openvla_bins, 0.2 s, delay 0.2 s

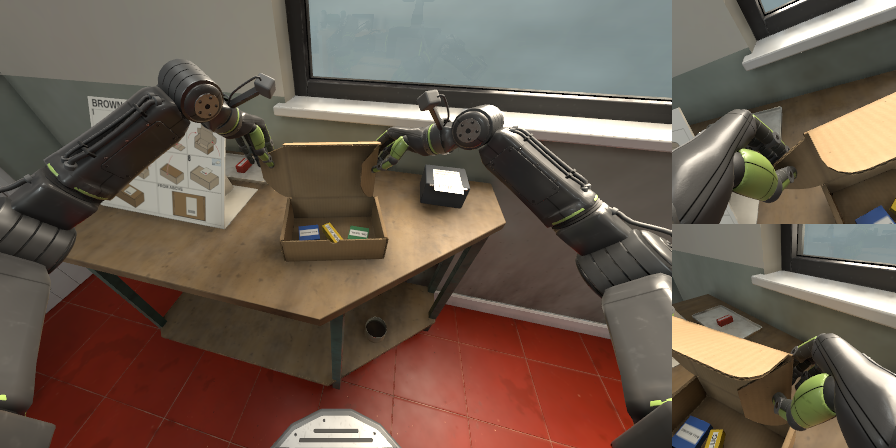R 89 -140 568, -63 57 53, -18 -77 62, 14, tips 13 35 122, 21 64 124, 4 66 124, -12 64 121, -28 66 109. L -153 -148 559, 26 64 72, 7 74 -67, 0, tips 15 -38 123, 21 -49 125, 4 -48 124, -13 -47 121, -27 -49 109. Base. Head 0 44. Camera 460, 0 -72 -69

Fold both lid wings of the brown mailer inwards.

127 127 129 126 130 128 0 129 134 124 127 123 126 128 126 127 128 128 128 128 128 128 128 128 128 128 128 128 0 128 128 128 128 128 128 128 128 128 128 128 128 128 128 128 128 128 128 128 128
